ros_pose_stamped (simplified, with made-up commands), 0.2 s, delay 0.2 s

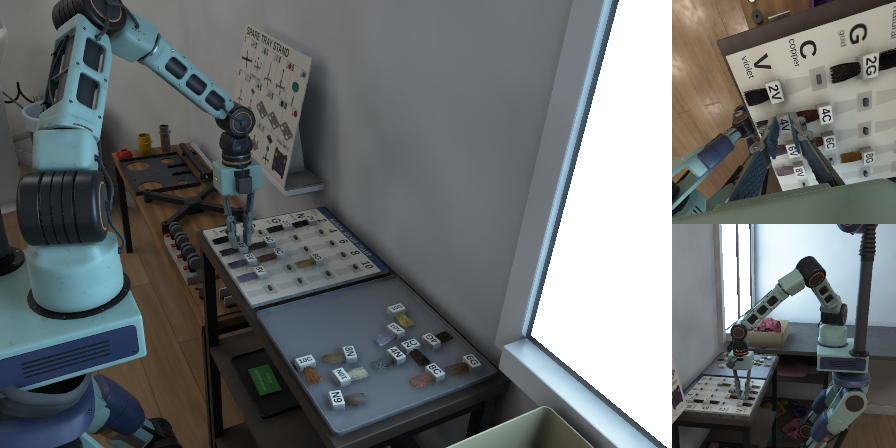R 405 287 43, -1 -7 -100, 100 -3 -1, 20. Base. Camera -31 -864 760, 45 75 -48, 87 -49 5
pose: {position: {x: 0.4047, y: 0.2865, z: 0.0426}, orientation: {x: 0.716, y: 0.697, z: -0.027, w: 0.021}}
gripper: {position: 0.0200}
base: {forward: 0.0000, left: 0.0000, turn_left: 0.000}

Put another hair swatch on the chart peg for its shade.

pose: {position: {x: 0.4047, y: 0.2865, z: 0.0416}, orientation: {x: 0.716, y: 0.697, z: -0.027, w: 0.021}}
gripper: {position: 0.0312}
base: {forward: 0.0000, left: 0.0001, turn_left: 0.000}
